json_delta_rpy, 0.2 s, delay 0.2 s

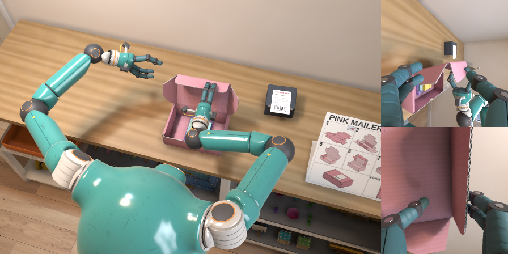R 571 8 204, 99 13 -12, 11 1 99, 52, tips 0 -36 145, 12 33 147, -12 33 146. L 569 243 248, 40 -79 -46, 3 -49 87, 74, tips 0 46 145, 12 -45 147, -12 -45 146. Base. Camera -322 -329 1459, 48 23 -84, 38 -92 -4

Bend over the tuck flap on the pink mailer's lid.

{"right": {"position": {"x": -19.7, "y": -14.1, "z": 26.1}, "rotation": {"roll": 2.7, "pitch": 12.5, "yaw": 1.5}, "grip": 0.40, "index": {"index_x": 0.0, "index_y": 3.7, "index_z": 0.1}, "middle": {"middle_x": 0.0, "middle_y": 3.8, "middle_z": 0.2}}, "left": {"grip": 0.59}}
